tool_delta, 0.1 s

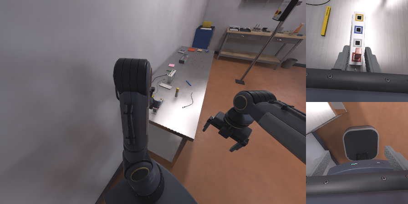R 286 430 205, 0 100 0, 66 0 -75, 110. L 20 574 556, 30 74 60, 89 0 -45, 30. Base. Camera 1556, 0 71 71, 100 0 0

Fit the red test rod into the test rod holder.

R500500500 L500500501500500500470 B500500500
